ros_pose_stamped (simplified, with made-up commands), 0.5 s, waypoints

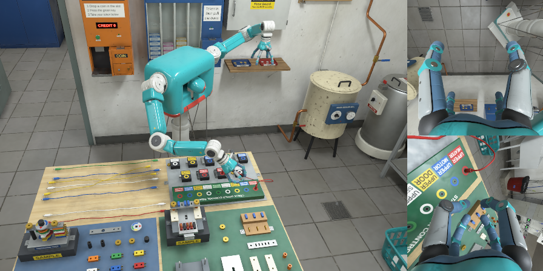R 649 -325 142, 66 26 -70, 68 -59 43, 31, tips 0 -21 123, 22 0 123, 0 23 123, -21 0 123. L 328 426 425, 0 0 -100, 0 -100 0, 126, tips 0 73 123, 73 0 123, 0 -73 123, -73 0 123. Base. Camera 1132 -1393 1267, -45 66 -60, 81 59 4
right_pose: {position: {x: 0.6487, y: -0.3252, z: 0.1415}, orientation: {x: 0.808, y: 0.447, z: 0.381, w: 0.052}}
right_gripper: {position: 0.0309}
right_thumb: {thumb_x: 0.0000, thumb_y: -0.0211, thumb_z: 0.1231}
right_index: {index_x: 0.0219, index_y: 0.0000, index_z: 0.1234}
right_middle: {middle_x: 0.0000, middle_y: 0.0231, middle_z: 0.1232}
right_ring: {ring_x: -0.0214, ring_y: 0.0000, ring_z: 0.1232}
left_pose: {position: {x: 0.3278, y: 0.4255, z: 0.4246}, orientation: {x: -1.000, y: 0.000, z: 0.001, w: 0.000}}
left_gripper: {position: 0.1261}
left_thumb: {thumb_x: 0.0000, thumb_y: 0.0727, thumb_z: 0.1231}
left_index: {index_x: 0.0728, index_y: 0.0000, index_z: 0.1231}
left_middle: {middle_x: 0.0000, middle_y: -0.0728, middle_z: 0.1231}
left_ring: {ring_x: -0.0728, ring_y: 0.0000, ring_z: 0.1231}
base: {forward: 0.0000, left: 0.0000, turn_left: 0.000}

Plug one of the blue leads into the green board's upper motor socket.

right_pose: {position: {x: 0.5716, y: -0.4450, z: 0.1523}, orientation: {x: 0.808, y: 0.448, z: 0.381, w: 0.051}}
right_gripper: {position: 0.0302}
right_thumb: {thumb_x: 0.0000, thumb_y: -0.0203, thumb_z: 0.1229}
right_index: {index_x: 0.0221, index_y: 0.0000, index_z: 0.1232}
right_middle: {middle_x: 0.0000, middle_y: 0.0222, middle_z: 0.1230}
right_ring: {ring_x: -0.0210, ring_y: 0.0000, ring_z: 0.1226}
left_pose: {position: {x: 0.3278, y: 0.4253, z: 0.4247}, orientation: {x: -1.000, y: 0.000, z: 0.000, w: 0.000}}
base: {forward: 0.0000, left: 0.0000, turn_left: 0.001}
